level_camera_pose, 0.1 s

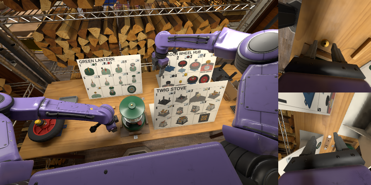R 119 492 486, 0 100 0, 53 0 -85, 58. L -164 675 183, 0 100 0, -43 0 90, 47. Base. Camera 714, 0 84 55, 100 0 0
R530623372500600500553500415058 L459669296500600500457500590047 B500500500

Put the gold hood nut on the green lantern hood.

L459674296500600500457500590047
